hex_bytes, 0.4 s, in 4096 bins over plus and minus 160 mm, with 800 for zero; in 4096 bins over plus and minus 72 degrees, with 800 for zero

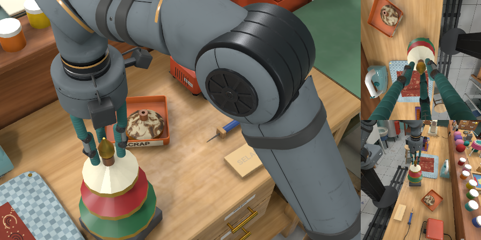R -123 599 422, 0 100 0, 99 0 -15, 36. Camera 890, 1 78 63, 100 -1 0

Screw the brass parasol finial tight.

7FB8058028017FE7F5D92
